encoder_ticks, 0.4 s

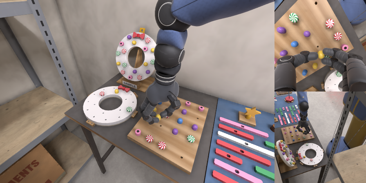R joints 99 24 -119 106 -63 0 37, 703 -65 864, 1 1 -100, -68 73 0, 9, tips 0 -17 158, 15 16 160, -15 14 160. Torso joints 746. Base. Camera 366 -138 1263, 70 34 -62, 43 -90 -1
3170,2323,699,3259,1328,2050,2472,9,0,-17,158,15,16,160,-15,14,160,746,0,0,2048

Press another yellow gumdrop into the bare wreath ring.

3185,2232,712,3219,1333,2099,2391,0,0,-14,157,15,11,158,-15,11,159,739,0,0,2048
